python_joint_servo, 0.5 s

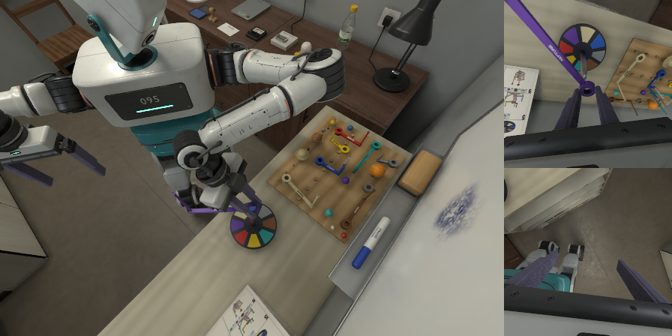R joints 128 61 -88 128 -53 105 -107, 284 -235 275, 0 0 -100, 0 -100 0, 128. L joints 118 34 -105 114 92 -101 132, 443 213 198, 24 39 -89, -84 54 1, 30. Torso joints 367. Base. Camera 636 200 785, -47 5 -88, 19 98 -5
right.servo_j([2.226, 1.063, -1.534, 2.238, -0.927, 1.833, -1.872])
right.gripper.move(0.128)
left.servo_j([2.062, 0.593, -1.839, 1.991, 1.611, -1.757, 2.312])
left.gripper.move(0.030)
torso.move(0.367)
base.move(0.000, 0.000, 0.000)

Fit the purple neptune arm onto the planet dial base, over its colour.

right.servo_j([2.227, 1.064, -1.533, 2.237, -0.925, 1.833, -1.874])
left.servo_j([2.042, 0.585, -1.847, 1.995, 1.597, -1.730, 2.344])
left.gripper.move(0.000)
